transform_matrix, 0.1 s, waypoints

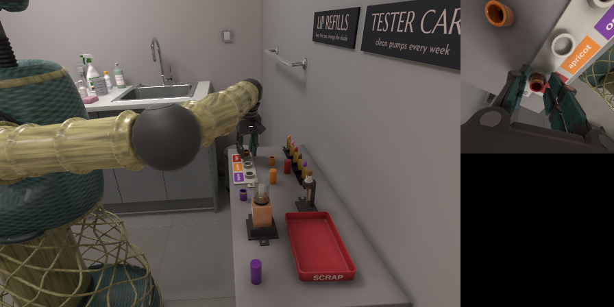R 687 200 41, -8 17 -98, -92 -38 1, 36. Camera 734 -711 473, -11 89 -44, 99 9 -5
matrix: 0.374 -0.924 -0.076 0.687 -0.909 -0.381 0.168 0.200 -0.184 0.007 -0.983 0.041; gripper: 0.036

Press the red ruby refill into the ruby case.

matrix: 0.543 -0.839 -0.032 0.707 -0.831 -0.543 0.124 0.195 -0.121 -0.041 -0.992 0.071
